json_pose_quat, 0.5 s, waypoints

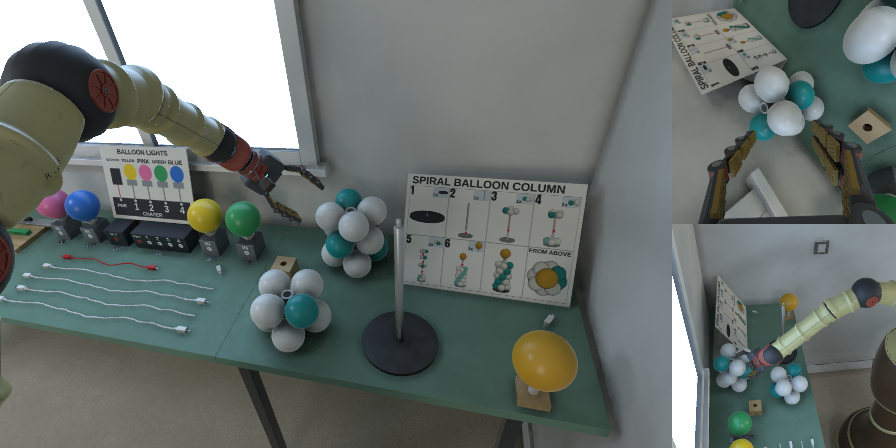R 779 334 247, 57 -25 -78, -71 33 -63, 89. Camera 192 -329 822, 57 56 -60, 63 -77 -10
{"arm": {"position": [0.779, 0.334, 0.247], "rotation": [0.183, -0.510, 0.793, -0.278], "gripper": 0.089}}

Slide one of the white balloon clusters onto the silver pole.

{"arm": {"position": [0.825, 0.309, 0.180], "rotation": [0.184, -0.509, 0.793, -0.281]}}
